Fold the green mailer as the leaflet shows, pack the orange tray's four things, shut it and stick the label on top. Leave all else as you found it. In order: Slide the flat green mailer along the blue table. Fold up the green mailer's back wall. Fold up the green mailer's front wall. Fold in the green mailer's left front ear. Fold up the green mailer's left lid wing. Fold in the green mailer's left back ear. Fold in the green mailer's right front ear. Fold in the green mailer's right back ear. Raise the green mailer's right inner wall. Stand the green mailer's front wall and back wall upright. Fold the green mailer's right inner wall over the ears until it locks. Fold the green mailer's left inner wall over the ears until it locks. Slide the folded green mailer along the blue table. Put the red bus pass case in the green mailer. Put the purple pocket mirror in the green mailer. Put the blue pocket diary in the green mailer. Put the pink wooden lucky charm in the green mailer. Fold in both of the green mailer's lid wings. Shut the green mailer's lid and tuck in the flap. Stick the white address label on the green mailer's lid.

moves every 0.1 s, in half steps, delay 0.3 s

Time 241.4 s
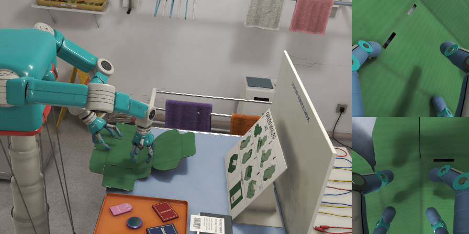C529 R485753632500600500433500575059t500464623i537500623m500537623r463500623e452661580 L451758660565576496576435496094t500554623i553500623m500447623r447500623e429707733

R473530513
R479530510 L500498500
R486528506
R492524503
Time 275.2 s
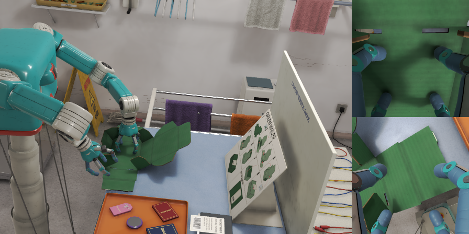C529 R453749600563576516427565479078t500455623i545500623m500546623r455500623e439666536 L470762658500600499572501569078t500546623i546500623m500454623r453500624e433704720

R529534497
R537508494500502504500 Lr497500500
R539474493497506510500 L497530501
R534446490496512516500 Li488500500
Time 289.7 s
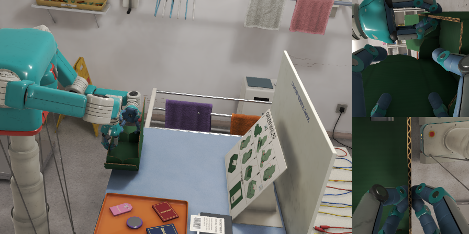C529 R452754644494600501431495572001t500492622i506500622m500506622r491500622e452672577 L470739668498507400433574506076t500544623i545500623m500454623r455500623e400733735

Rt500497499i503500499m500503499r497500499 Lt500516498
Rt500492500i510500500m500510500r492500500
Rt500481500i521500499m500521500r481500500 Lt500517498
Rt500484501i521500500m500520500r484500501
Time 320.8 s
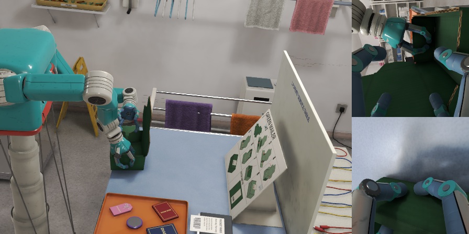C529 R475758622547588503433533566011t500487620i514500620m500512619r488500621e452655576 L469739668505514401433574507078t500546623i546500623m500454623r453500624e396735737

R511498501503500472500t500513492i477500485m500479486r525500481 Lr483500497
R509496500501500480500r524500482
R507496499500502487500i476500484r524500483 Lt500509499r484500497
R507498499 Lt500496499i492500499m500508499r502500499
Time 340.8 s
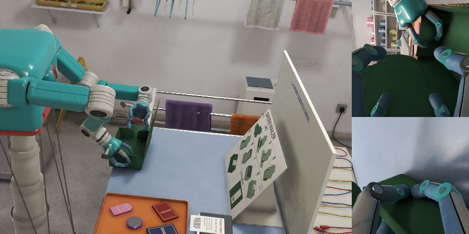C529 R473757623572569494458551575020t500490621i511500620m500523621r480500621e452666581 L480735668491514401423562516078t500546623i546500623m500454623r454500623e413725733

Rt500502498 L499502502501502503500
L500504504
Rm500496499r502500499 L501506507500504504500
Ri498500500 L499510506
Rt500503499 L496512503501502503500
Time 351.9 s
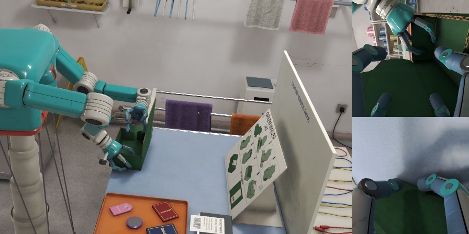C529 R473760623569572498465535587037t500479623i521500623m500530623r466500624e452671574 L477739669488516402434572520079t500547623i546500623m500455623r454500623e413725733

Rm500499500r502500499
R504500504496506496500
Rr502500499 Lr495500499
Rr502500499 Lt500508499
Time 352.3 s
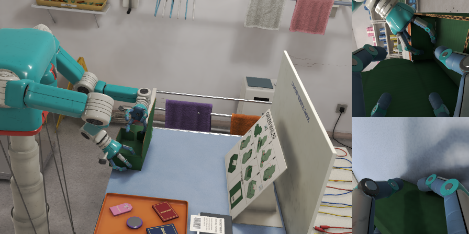C529 R473759623571571497467537587039t500479623i521500623m500531624r466500624e452671575 L477739668488516402433572520079t500547623i546500623m500455623r455500624e413725733

Rr503500499
hold
Rr503500499
Rr504500499 Lr493500499
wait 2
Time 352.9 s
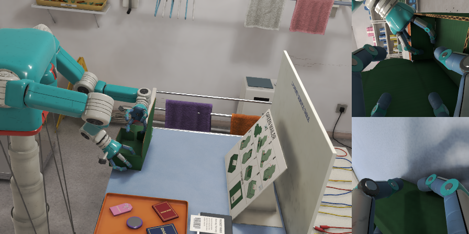C529 R473759622571570496467538586038t500479623i521500623m500531624r467500623e452671575 L477739669488516402433572520078t500546623i546500623m500455623r456500623e412725733

Rm500498500
Rm500496500r504500500 Lr492500499
Rm500494500 Lr492500500
Rr505500499 Lr491500500
hold
R504502504m500497499
hold
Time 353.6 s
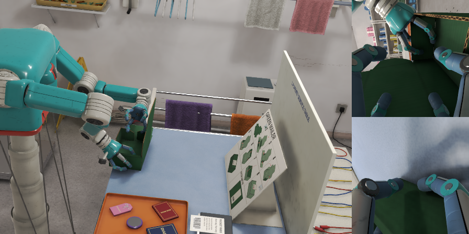C529 R474759622571570496467538587035t500479623i521500623m500527624r468500624e452671575 L477739669488516402434572520078t500546623i546500623m500455623r455500623e412725733

Rm500497499
Rt500496500i504500500m500502499r499500499
R506500505494504499500m500503499r498500499
R505496507489502499500m500504499r497500499
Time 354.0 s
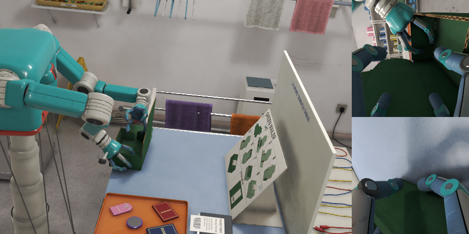C529 R474759622571570496467538587032t500479623i521500623m500525623r469500623e452671575 L477739669488516402434572520078t500546623i546500623m500455623r454500623e412726733

R507494508483498498500r497500500
R509492509480496499500
R508490511479496501500r499500501
R508490511481496502500r502500501
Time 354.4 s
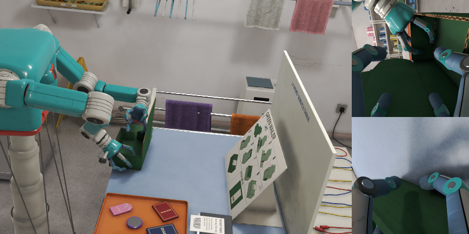C529 R474759622571570494466543584040t500475623i525500623m500529623r466500622e452670577 L477739668488516402434572520078t500546623i546500623m500455623r454500623e412726733

R511492510484498501500r505500500
R515496510488502501500m500499500r507500500 Lt500508500
R519498507r507500500
R519500507t500506500i495500500m500501500
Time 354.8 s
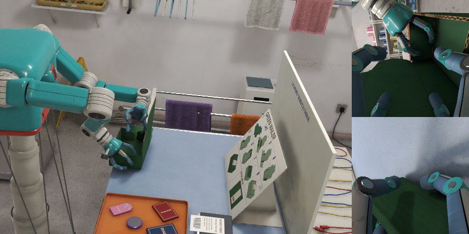C529 R474757623571569490460552576041t500475623i525500623m500530623r467500623e452668581 L477739669488516402434572520078t500546623i546500623m500455623r454500623e412726733

R516500508r505500500
R512498508i495500500r501500500
R510498507t500506500i495500500
Rt500505500i495500500 Lr493500498
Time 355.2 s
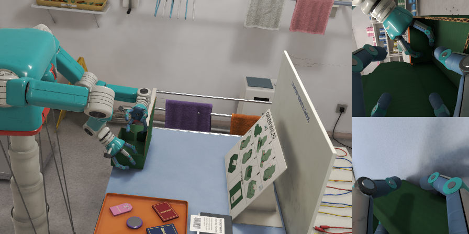C529 R477757623571570489460553575039t500479623i522500623m500532623r472500624e452667581 L477739669488516402434572520078t500546623i546500623m500455623r454500624e412726733

Rt500505500i495500500
Rt500506500i495500500m500500501
Rt500506500i495500500
Rt500506500i495500500 Lr492500500
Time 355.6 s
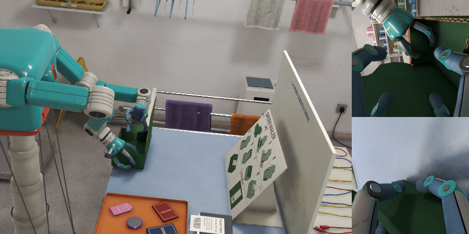C529 R477757623571570490459553575033t500485623i517500623m500532623r472500624e452667581 L477739669488516402434572520078t500546623i546500623m500455623r455500623e412725733

Rt500506500i494500500 Lt500507499
Rt500506500i494500500
Rt500505500i494500500
Ri494500499m500500499
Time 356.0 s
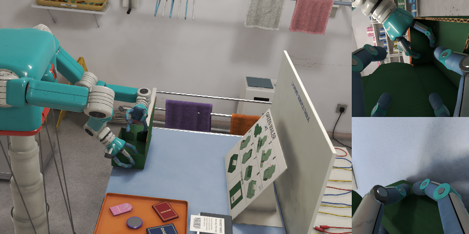C529 R477757623571570490459553575027t500492624i512500624m500532624r472500624e452667581 L477739669488516402434572520078t500546623i546500623m500455623r454500623e412726733

Rt500502498i496500498m500497499r502500499
Rt500505497i493500496m500493498r507500498
hold
hold
Rt500507496i490500494m500492498r510500497 Lt500508499
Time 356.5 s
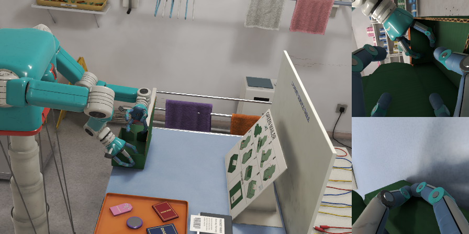C529 R477757623571570490459553575023t500495624i509500624m500532623r472500623e452667581 L477739669488516402434573520077t500546623i546500623m500455623r454500623e412726733

Rt500514490i479500485m500480492r521500490
Rt500521484i470500475m500470485r531500483 Lr494500499
Rt500521484i470500475r531500483
Rt500518487i473500479m500479489r526500486 Lr494500500
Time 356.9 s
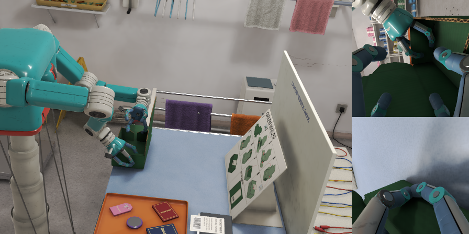C529 R477757623571570490459553575018t500497623i508500623m500528622r474500623e452667581 L477739669488516402434573520077t500545623i546500623m500455623r454500623e412726733

R507498504497506501500t500508495i487500492m500491496r512500495
R505498503498506504500t500499500i501500500m500501500r499500500
R505498503499506511500t500498500i502500500m500503500r497500500
R506498501501504516500t500497500i503500500m500504500r496500500 Lt500509500
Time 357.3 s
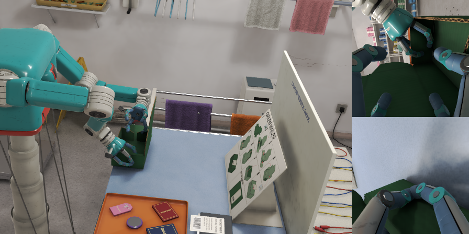C529 R477757624571570491458552574011t500498622i507500623m500522621r478500622e452667581 L477739669488516402434572520077t500545623i546500623m500455623r454500623e412726733

R504496500503502520500t500497500i503500499m500504500r496500500 Lr494500499
R503496499504498522500t500484500i512500500m500510501r490500501
R501496498504496522500t500479500i511500500m500511501r488500501
R499498497504498522500t500483500m500512501r493500501e500476487
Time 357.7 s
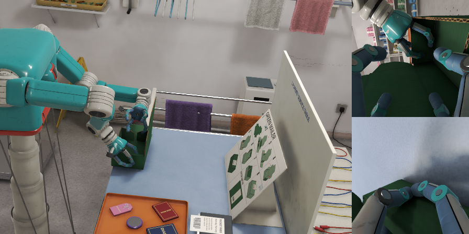C529 R477757624563577491454547575019t500494622i511500623m500527621r474500622e452665578 L477739669488516402434572520077t500545623i546500623m500455623r455500624e412726733

R498498499504498518500t500493500i505500500m500510501r499500500
R499498502503498513500t500500501m500507501r504500500 Lr491500499
R501498503r506500500
R502498505r507500500
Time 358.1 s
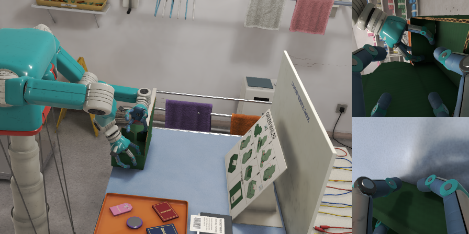C529 R477757623551586495446536576050t500476623i521500623m500539623r465500623e452660575 L477739669488516402434572520077t500545623i546500623m500455623r456500623e412726733

R502498505m500500501r507500500 Lr490500499
R500498504m500498500r507500500
R500500504m500496500r507500500
R500500504m500495499r507500499
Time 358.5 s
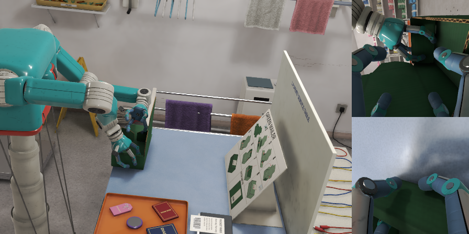C529 R477757624549587496445535576052t500477623i522500623m500543623r470500623e452660575 L477739669488516402434572520077t500545623i546500623m500455623r456500623e412726733

R504500502499500497500 Lr489500498
R506500501499500493500m500495500r505500499
R510500498498500490500r505500499
R512500499498500490500r504500499
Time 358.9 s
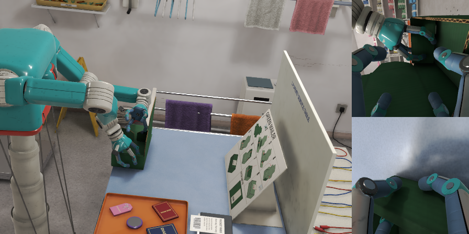C529 R477757625550587496445535576048t500477623i522500623m500539623r474500624e452660576 L477739669488516402434572519077t500545623i546500623m500455623r456500623e412726733

R514500498499500488500m500498500 Lr488500499
R514500498499500488500m500497500r500500499
R513500497500500491500m500495500 Lt500510499
R510500498499502493500m500493500r498500500 Lr488500499
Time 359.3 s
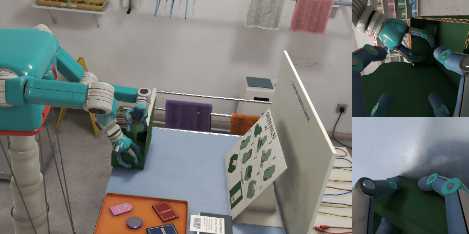C529 R479757625556583495447540575045t500477623i522500623m500536623r478500623e452662577 L477739669488516402434573519077t500545623i546500623m500455623r456500623e412726733

Rm500493500r498500501
Rm500494500r498500501
R503500499m500494499r498500501
Rm500494499r499500501
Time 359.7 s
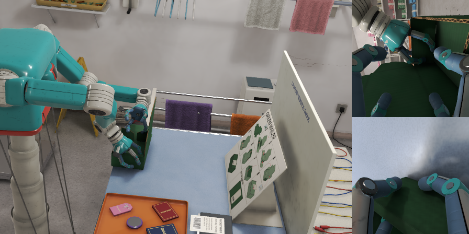C529 R481757625560580495450543575041t500477623i522500623m500531624r477500622e452663577 L477739669488516402434573519078t500546623i546500623m500455623r454500623e412726733

Rm500494499r501500500
Rm500494499r502500500
hold
Rt500504500i497500500m500496499r503500500
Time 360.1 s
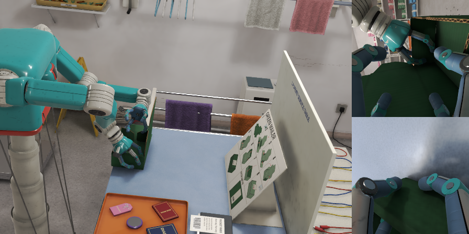C529 R481758625560580495450543575038t500477623i522500623m500528624r475500623e452663577 L477739669488516402434573519078t500546623i546500623m500455623r454500623e412726733

Rt500506499i495500500m500499499r505500500
R502498501499500497500t500506500r505500500
R500498500498498495500t500505500i495500500r503500500 Lt500509499
R499498502499498493500t500505500i495500500r499500500
